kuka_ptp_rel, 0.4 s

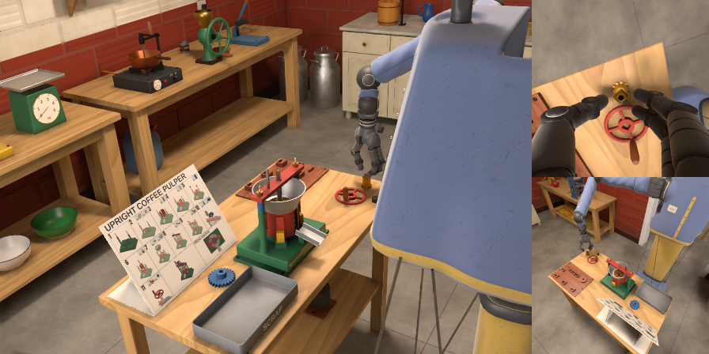R joints 100 86 -132 106 -59 -8 -48, 487 -686 71, 0 0 -100, -90 43 0, 40, tips 0 -32 176, 15 30 178, -15 31 178. Torso joints 801. Base. Camera -177 1094 1057, 47 -75 -47, -86 -50 -6

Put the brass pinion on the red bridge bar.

PTP_REL {A1 -10.17, A2 -1.46, A3 6.63, A4 -1.85, A5 3.57, A6 -0.44, A7 -0.53}
GRIP(17.0)
SET_thumb({thumb_x 0.0, thumb_y 12.3, thumb_z -0.1})
SET_index({index_x 0.0, index_y -10.7, index_z 0.1})
SET_middle({middle_x 0.0, middle_y -11.1, middle_z 0.1})
